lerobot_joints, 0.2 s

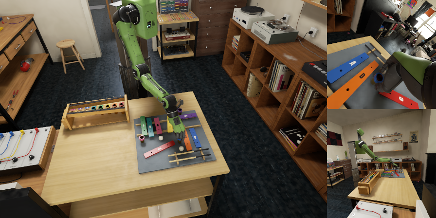R joints 33 12 50 -48 17, 653 -303 67, 0 0 -100, 94 -35 0, 25, tips 15 20 124, 15 75 125, 7 44 74, -10 40 66. Torso joints 843. Base. Camera 1135 -889 981, -53 51 -68, 71 70 -3
{"j1.pos": 32.7, "j2.pos": 11.9, "j3.pos": 50.3, "j4.pos": -48.0, "j5.pos": 16.9, "grip.pos": 26, "thumb_x.pos": 15.2, "thumb_y.pos": 19.7, "thumb_z.pos": 124.2, "index_x.pos": 14.8, "index_y.pos": 74.9, "index_z.pos": 125.5, "middle_x.pos": 6.6, "middle_y.pos": 43.5, "middle_z.pos": 73.9, "ring_x.pos": -9.8, "ring_y.pos": 40.1, "ring_z.pos": 66.1, "t1.pos": 842.9, "forward.pos": 0.0, "left.pos": 0.0, "turn_left.pos": 0.0}

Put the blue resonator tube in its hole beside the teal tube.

{"j1.pos": 33.2, "j2.pos": 11.8, "j3.pos": 48.1, "j4.pos": -46.1, "j5.pos": 16.4, "grip.pos": 25, "thumb_x.pos": 15.4, "thumb_y.pos": 19.6, "thumb_z.pos": 124.1, "index_x.pos": 14.8, "index_y.pos": 74.7, "index_z.pos": 124.7, "middle_x.pos": 6.5, "middle_y.pos": 43.1, "middle_z.pos": 73.5, "ring_x.pos": -9.8, "ring_y.pos": 40.0, "ring_z.pos": 65.4, "t1.pos": 842.9, "forward.pos": 0.0, "left.pos": 0.0, "turn_left.pos": 0.0}
